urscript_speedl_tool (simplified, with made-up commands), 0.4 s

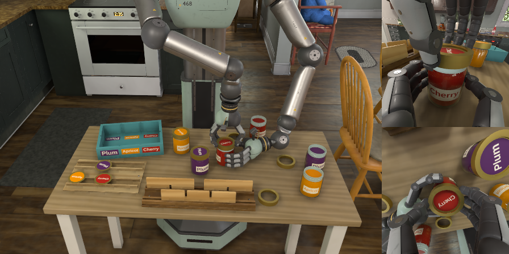R 125 798 1109, -3 100 1, -97 -3 23, 64, tips 0 -39 144, 23 35 146, 0 42 147, -23 36 147. L 124 857 1109, -96 8 -26, -26 -1 97, 63, tips 0 42 145, 23 -38 147, 0 -39 147, -23 -39 147. Base. Camera 1703, -1 55 84, 100 2 0

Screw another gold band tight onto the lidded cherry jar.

right: speedl(in_tool([0.003, 0.006, 0.002, 0.02, -0.06, 2.01]), a=5)
right: rq_move(156)
right: set_thumb([0.000, 0.000, 0.000])
right: set_index([0.000, 0.000, 0.000])
right: set_middle([0.000, 0.000, 0.000])
right: set_ring([0.000, 0.000, 0.000])
left: speedl(in_tool([0.000, 0.000, 0.000, 0.00, 0.00, 0.00]), a=5)
left: rq_move(157)
left: set_thumb([0.000, 0.000, 0.000])
left: set_index([0.000, 0.000, 0.000])
left: set_middle([0.000, 0.000, 0.000])
left: set_ring([0.000, 0.000, 0.000])
set_base([0.000, 0.000, 0.000])
